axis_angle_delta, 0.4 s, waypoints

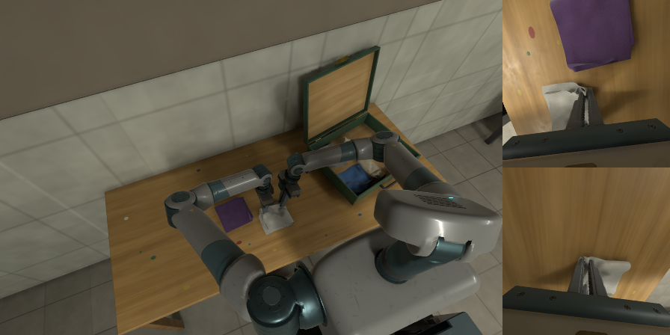R 500 -1 18, -12 24 -96, -99 0 13, 11. L 502 86 16, -13 0 -99, 99 -1 -13, 8. Base. Camera 34 281 1168, 52 -16 -84, -35 -94 -4

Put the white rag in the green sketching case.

right position: -0.2 0.0 0.6; rotation: -0.85 -0.52 -0.03 1.2; gripper: 0.8
left position: -0.2 0.1 0.7; rotation: -0.85 -0.53 -0.01 1.1; gripper: 0.5
base: 0.0 0.0 0.0
